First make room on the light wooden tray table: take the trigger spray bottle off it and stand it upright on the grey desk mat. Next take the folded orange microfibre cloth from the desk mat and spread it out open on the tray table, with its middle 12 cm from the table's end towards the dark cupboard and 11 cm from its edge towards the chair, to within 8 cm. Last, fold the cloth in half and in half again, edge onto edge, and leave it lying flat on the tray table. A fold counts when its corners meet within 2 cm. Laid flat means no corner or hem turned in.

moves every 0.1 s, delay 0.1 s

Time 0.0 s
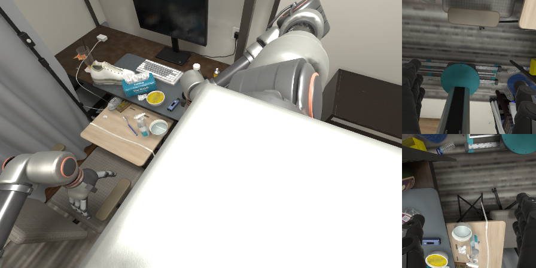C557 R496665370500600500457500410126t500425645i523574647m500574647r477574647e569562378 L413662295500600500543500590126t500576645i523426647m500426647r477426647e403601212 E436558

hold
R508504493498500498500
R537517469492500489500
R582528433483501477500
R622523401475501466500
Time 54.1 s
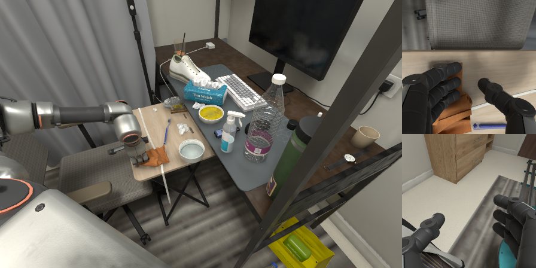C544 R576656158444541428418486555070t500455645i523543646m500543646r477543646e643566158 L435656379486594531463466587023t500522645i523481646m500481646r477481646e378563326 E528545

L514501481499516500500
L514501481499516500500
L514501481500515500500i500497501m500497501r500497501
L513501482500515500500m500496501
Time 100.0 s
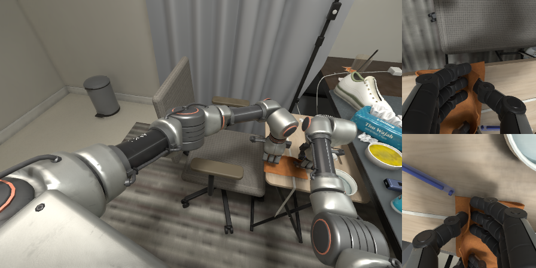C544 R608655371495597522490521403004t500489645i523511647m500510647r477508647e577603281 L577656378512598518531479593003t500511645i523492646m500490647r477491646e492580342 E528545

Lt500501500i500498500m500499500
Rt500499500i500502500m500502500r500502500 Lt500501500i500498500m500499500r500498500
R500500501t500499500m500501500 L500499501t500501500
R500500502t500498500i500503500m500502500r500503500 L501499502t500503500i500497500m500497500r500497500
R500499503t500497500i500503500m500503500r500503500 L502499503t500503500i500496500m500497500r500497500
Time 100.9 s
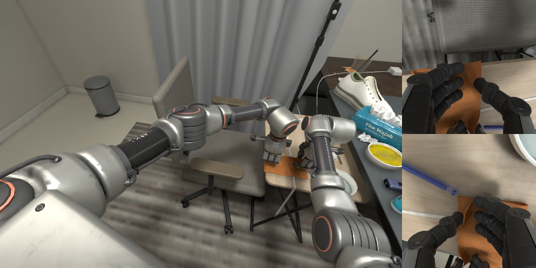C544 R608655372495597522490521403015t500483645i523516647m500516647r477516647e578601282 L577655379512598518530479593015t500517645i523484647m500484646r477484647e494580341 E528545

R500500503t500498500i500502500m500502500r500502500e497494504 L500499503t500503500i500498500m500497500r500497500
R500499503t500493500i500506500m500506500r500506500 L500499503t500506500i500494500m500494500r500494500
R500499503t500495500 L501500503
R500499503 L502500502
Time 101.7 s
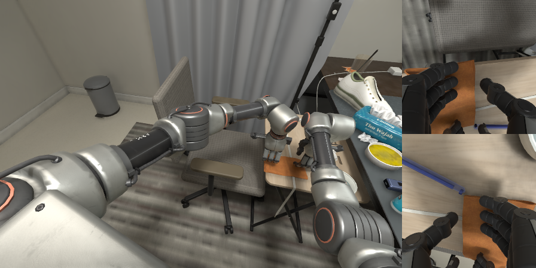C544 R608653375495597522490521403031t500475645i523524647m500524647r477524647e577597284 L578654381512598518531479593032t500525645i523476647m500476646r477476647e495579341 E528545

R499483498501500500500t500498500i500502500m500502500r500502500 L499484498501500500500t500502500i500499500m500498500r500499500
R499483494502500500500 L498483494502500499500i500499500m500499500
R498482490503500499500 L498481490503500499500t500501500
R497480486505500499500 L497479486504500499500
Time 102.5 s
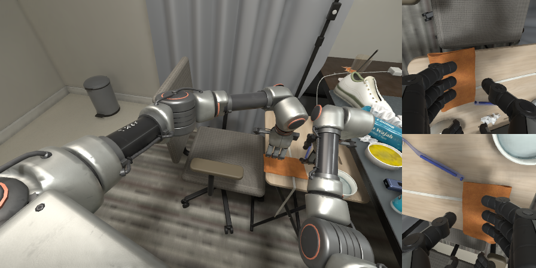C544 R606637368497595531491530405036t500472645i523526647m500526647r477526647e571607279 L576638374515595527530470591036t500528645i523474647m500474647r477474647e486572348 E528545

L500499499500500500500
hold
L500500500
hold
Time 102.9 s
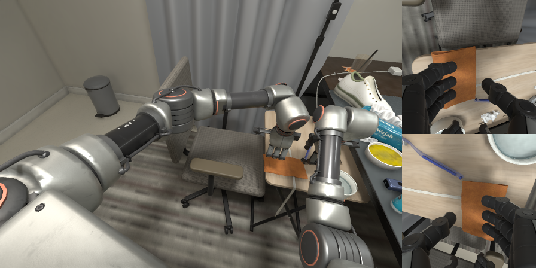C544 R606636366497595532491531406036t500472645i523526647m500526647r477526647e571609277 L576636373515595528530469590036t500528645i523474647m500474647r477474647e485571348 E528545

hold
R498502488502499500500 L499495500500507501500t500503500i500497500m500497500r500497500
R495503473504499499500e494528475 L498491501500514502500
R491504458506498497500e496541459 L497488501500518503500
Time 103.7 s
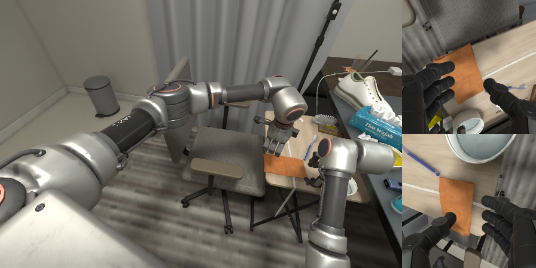C544 R602638343501590544496544410036t500472645i523526647m500526647r477526647e568630253 L575630373518596522559471576041t500530645i523471647m500471647r477472647e482568350 E528545

R483516440504493496500e475524441 L499494500500519501500
R480520444500491496500e472517446 L500496501499519501500
R476523449497490496500 L500496501499520501500
R467523456496489496500 L500497501500520500500
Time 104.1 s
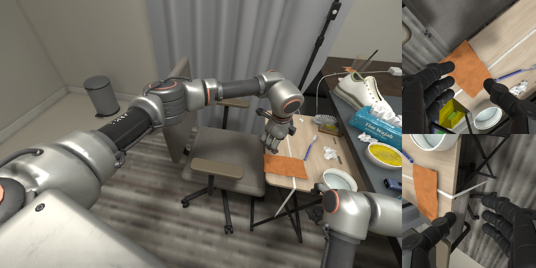C544 R595644317501587550508550413036t500472645i523526647m500526647r477526647e559640227 L575627373522596516579473555041t500530645i523471647m500471647r477472647e480567352 E528545

R458520463496489496500e479503452 L500498501500519500500
R449515471496489496500 L500497501500519500500
R445513475496489496500e469495465 L500497500500520500500
R445511478497490497500e473494467 L500498501500520501500
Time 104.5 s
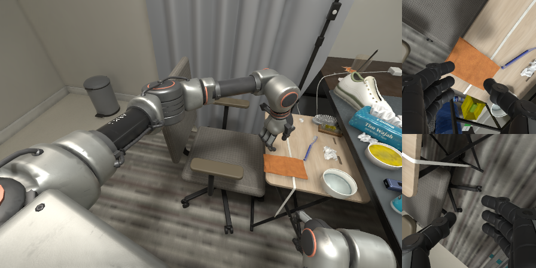C544 R577653301500589545525544414036t500472645i523526647m500526647r477526647e549642206 L575626373525596509592473530041t500530645i523471647m500471647r477472647e478568352 E528545

R449509481497491497500e487495469 L500498501500519501500
R461508485497493498500e495496476 L501497500500517500500
R474506489498495499500e495497485 L501498500500515500500
R487503495499497500500 L500499501500509500500
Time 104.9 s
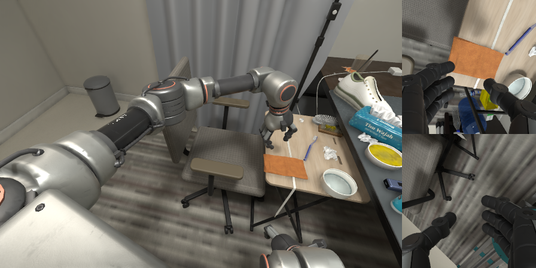C544 R556657292499591541538539416036t500472645i523526647m500526647r477526647e541640193 L575624373526596501596474503041t500530645i523471647m500471647r477472647e479568352 E528545

R496501499
hold
hold
hold
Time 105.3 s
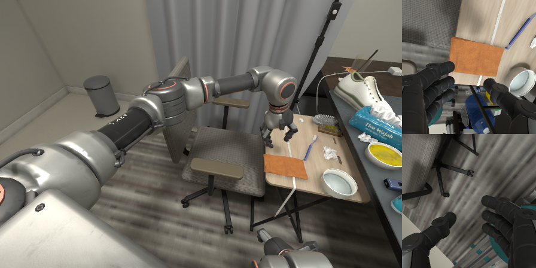C544 R552657290498591540541538417036t500472645i523526647m500526647r477526647e540639191 L575624373526596499596474495041t500530645i523471647m500471647r477472647e480568351 E528545

L498500501 B500499499
L495500502 B500497498
L492500502500499500500 B501496497
L490500503 B502494497
L487501505499499500500 B502492495
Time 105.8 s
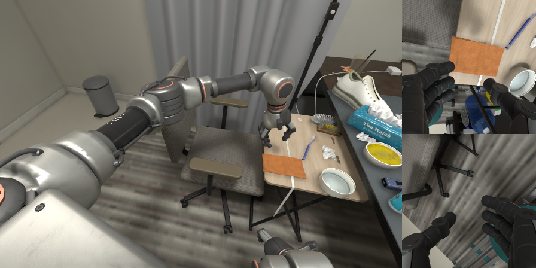C544 R552657290498591541541538417036t500472645i523526647m500526647r477526647e540639192 L573624374526596500596474496041t500530645i523471647m500471647r477472647e477568352 E528545

L484501505 B503490494
L482500505500499501500 B503489493
L480500507500498501500 B503488493
L478499507500498500500 B504487492
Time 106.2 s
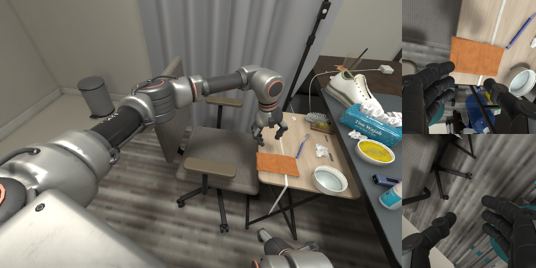C544 R552657290498591540541538417036t500472645i523526647m500526647r477526647e540639191 L566624376526597499597474497041t500530645i523471647m500471647r477472647e471568354 E528545

L476500507500498500500 B504486491
L475500507500498500500 B504485490
L474500506500498500500 B505485490
L473500507500498500500 B505485490
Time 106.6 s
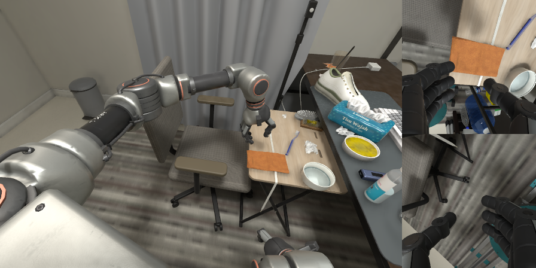C544 R552657290498591540541538417036t500472645i523526647m500526647r477526647e540639191 L556624379526597501597474500041t500530645i523471647m500471647r477472647e461568356 E528545

L473501507 B505485490
L474500506499498500500 B505485490
L475500505 B505485491
L475500505500498500500 B505486491
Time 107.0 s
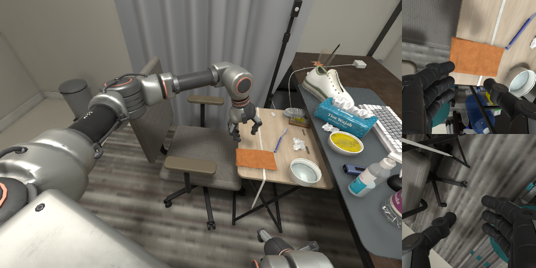C544 R552657290498591540541538417036t500472645i523526647m500526647r477526647e540639191 L544624382526596501596474503041t500530645i523471647m500471647r477472647e449569357 E528545

L476500505 B505487492
L478500504500498501500 B504488492
L480500503 B504489493
R500500499 L483500502500499500500 B504490493
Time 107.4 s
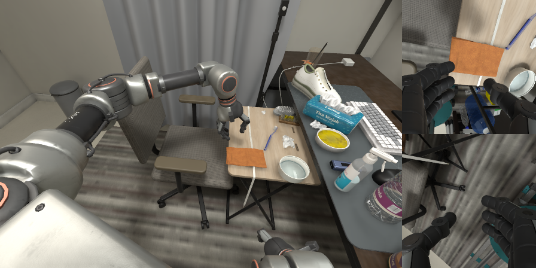C544 R552657290498591540541538417036t500472645i523526647m500526647r477526647e540639191 L534624384526597502596474506041t500530645i523471647m500471647r477472647e440568356 E528545

L486501503 B503492495
L489500502 B503494496
L491500501500499500500 B502495497
L494500501 B501496498
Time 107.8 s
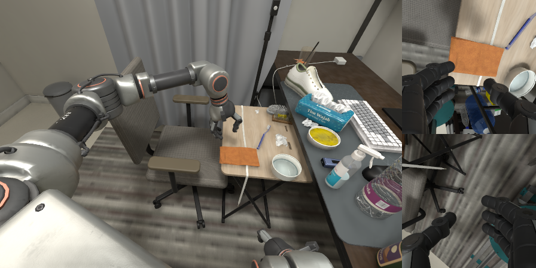C544 R552657290498591541541538417036t500472645i523526647m500526647r477526647e540639191 L527624385526597502596474507041t500530645i523471647m500471647r477472647e434568356 E528545

hold
L499500500
hold
hold
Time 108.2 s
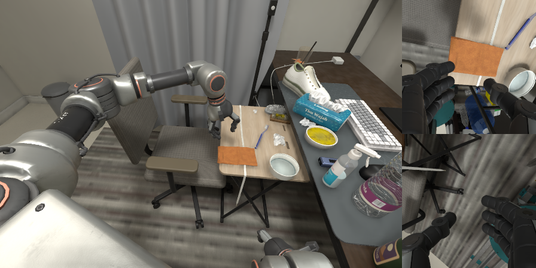C544 R552657290498591540541538417036t500472645i523526647m500526647r477526647e540639191 L526624385526597503596474507041t500530645i523471647m500471647r477472647e432568356 E528545

hold
L497512500500503493500t500501500i500499500m500499500r500498500
L494527501499506486500m500498500
L491538502499508480500
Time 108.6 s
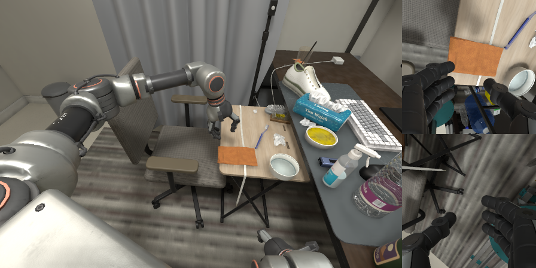C544 R552657290498591541541538417036t500472645i523526647m500526647r477526647e540639192 L525626385530595502595470506041t500530645i523471647m500471647r477471647e430570355 E528545

L491543502499509477500t500501500i500499500m500499500
L492544502499508478500
L495542502500506483500
L498539501501503490500
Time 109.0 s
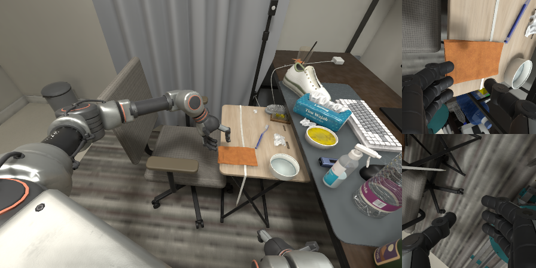C544 R553657290498591540541538417036t500472645i523526647m500526647r477526647e540639191 L523643385557582495582443495044t500531645i523470647m500470647r477470647e419585347 E528545

L502536500501501495500
L505529499
L506523499500500500500
L505517499
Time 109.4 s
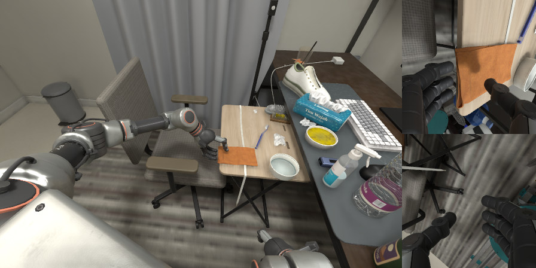C544 R552657290498591540541538417036t500472645i523526647m500526647r477526647e540639191 L523658385564576494576436492044t500531645i523470647m500470647r477470647e420595342 E528545

L504513499t500498500i500502500m500502500r500502500
L501507500t500496499i500502499r500502499
L499501501t500498500i500503500m500502500r500503500
L498500501i500501500r500501500
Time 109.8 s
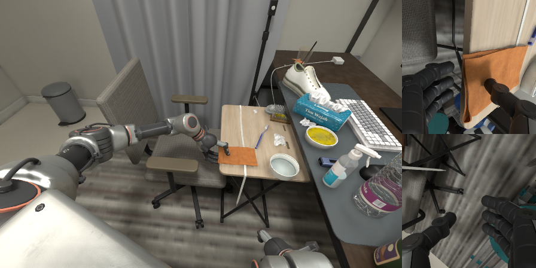C544 R552657290498591540541538417036t500472645i523526647m500526647r477526647e540639191 L525663385564576494576436492043t500531645i523471647m500471647r477471647e423598341 E528545

L497499500t500495499i500502500m500502500r500502500
L497498500t500495500i500504500m500505500r500504500
Lt500495500i500505500m500505500r500505500
L499499500t500499500i500501500m500501500r500501500
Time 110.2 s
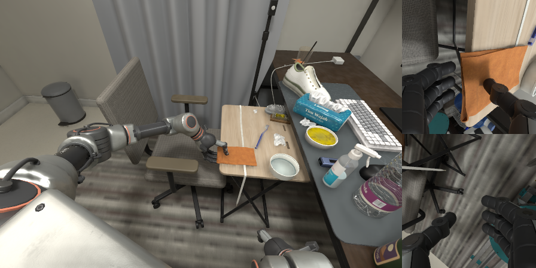C544 R552657290498591540541538417036t500472645i523526647m500526647r477526647e540639191 L524663385564577494576436493038t500529645i523473647m500473647r477473647e422598341 E528545

Lt500496499i500502499m500502499r500502499
Lt500497500i500501500m500501500r500501500
hold
Lt500495499i500503500m500502500r500503500
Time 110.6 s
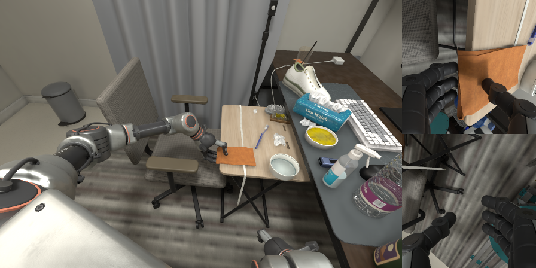C544 R552657290498591540541538417036t500472645i523526647m500526647r477526647e540639191 L524663385564577494576436493033t500527645i523476646m500476646r477476646e422598341 E528545

Lt500491497i500505499m500505499r500505499
Lt500498500i500501500m500501500r500501500
L499498501t500501500i500501500m500501500r500501500
L498496501t500499500
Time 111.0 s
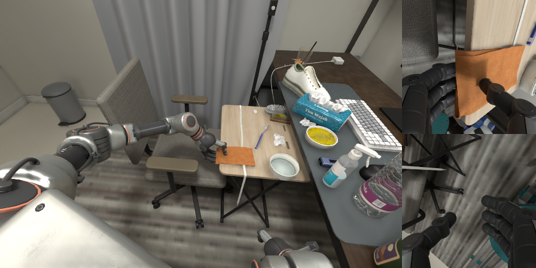C544 R552657290498591540541538417036t500472645i523526647m500526647r477526647e540639192 L524662385564577494576436493027t500524644i523479646m500479646r477479646e422598341 E528545

L498495501t500495499i500502500m500502500r500502500
L498496501t500492498i500504499m500503499r500504499
L498497500t500492498m500503499
L497497500t500499501i500503500m500503500r500503500
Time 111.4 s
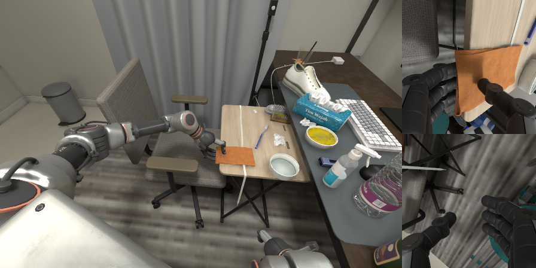C544 R552657290498591540541538417036t500472645i523526647m500526647r477526647e540639191 L523660386564577494576436493022t500520643i523481646m500481646r477481646e421596341 E528545

L497497500t500499502i500503501r500503501
L498497500t500499502m500505501
L498498500t500497501i500504501m500503501r500504501
L498498501t500496500i500505500m500504500r500505500
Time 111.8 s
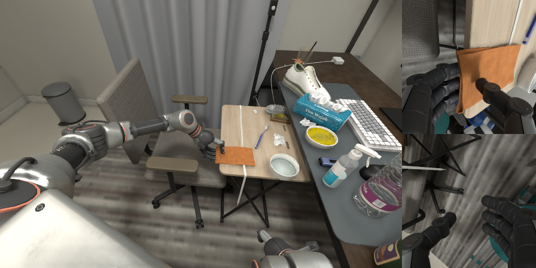C544 R552657290498591540541538417036t500472645i523526647m500526647r477526647e540639191 L522659386564577494576436492016t500518645i523484647m500484646r477484647e419596341 E528545

L498498501t500495500i500505500m500505500r500505500
L498498500t500495500i500506500m500505500r500506500
Lt500495500i500505500m500505500r500505500
Lt500495500i500505500m500505500r500505500
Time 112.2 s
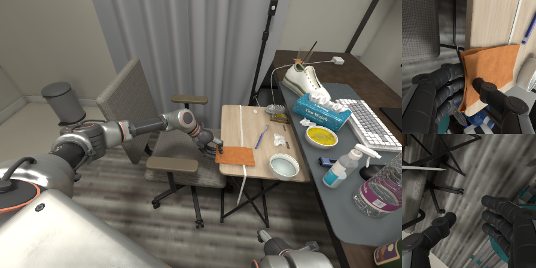C544 R552657290498591540541538417036t500472645i523526647m500526647r477526647e540639191 L521658386564577494576436493007t500513645i523490647m500489647r477490647e418595341 E528545

Lt500495500i500506500m500505500r500506500
Lt500495500i500506500m500505500r500506500
Lt500494500i500506500m500506500r500506500
Lt500493499m500507499
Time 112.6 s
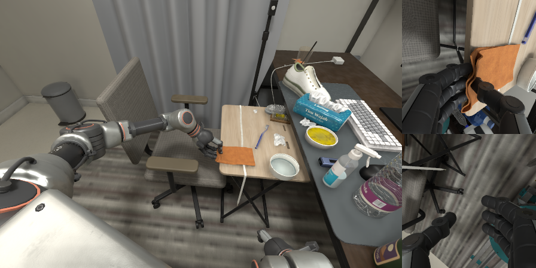C544 R552657290498591540541538417036t500472645i523526647m500526647r477526647e540639191 L521658386564577494576436493002t500511646i523496647m500491648r477496647e418595341 E528545

Lt500496498i500502499m500504498r500502499
Lt500492497i500503499m500507497r500503499
Lt500489495i500505498m500509496r500505498
Lt500488494i500505498m500510496r500505498
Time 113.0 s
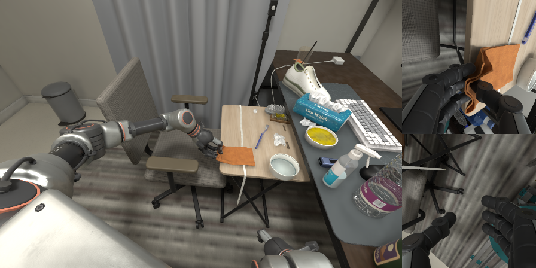C544 R552657290498591540541538417036t500472645i523526647m500526647r477526647e540639191 L521658386564577494576436493001t500509646i523500646m500491648r477500646e418595341 E528545

hold
Lt500489495
hold
L501495500500500502500
